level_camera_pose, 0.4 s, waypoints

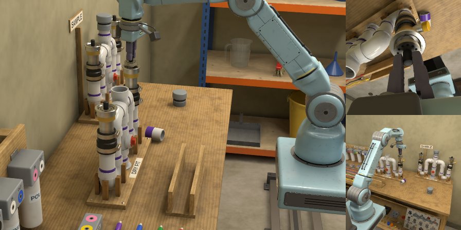R -114 584 1676, -3 100 3, 39 -2 92, 12. Base. Camera 903, 1 42 91, 100 -3 0
R472646669497600503539498592012 B500500500

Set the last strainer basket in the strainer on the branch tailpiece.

R472649669497600504539498592000 B500501500
